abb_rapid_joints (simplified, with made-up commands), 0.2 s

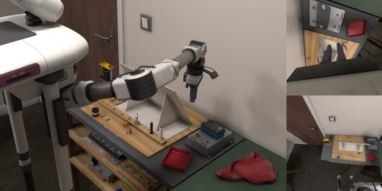R joints 78 111 -91 90 -70 89 79, 707 -280 239, 1 0 -100, -92 -39 -1, 17. Torso joints 668. Base. Camera -409 -1055 1018, 63 60 -50, 69 -72 0
MoveAbsJ [77.9,110.7,-90.8,90.2,-69.5,88.6,79.0], v10, fine, tool0;
g_MoveTo 17.4;
Set_torso [668.2];
Set_base [0.0,0.0,0.0];

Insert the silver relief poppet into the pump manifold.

MoveAbsJ [81.1,111.4,-84.0,97.3,-68.1,92.5,84.0], v300, fine, tool0;
Set_base [0.1,-0.1,0.0];
